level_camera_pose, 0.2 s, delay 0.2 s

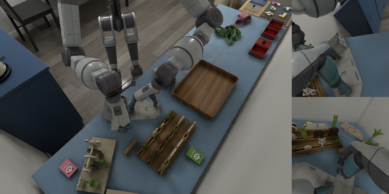R -88 771 365, 14 97 19, 11 18 -98, 13, tips 21 41 153, 30 74 155, 6 74 154. L -11 810 469, 4 97 -23, 97 2 25, 117, tips 27 11 151, 30 -122 155, 6 -130 154. Base. Camera 1631, 0 83 56, 100 0 0
R478693341514597519511518402013t500500500i500500500m500500500 L497703367504597477597502525117t500500500i500500500m500500500 B500500500

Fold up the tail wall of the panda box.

R478698337528594520514517402013t500499500 L498705367504597476597502525101t496498501i498506502
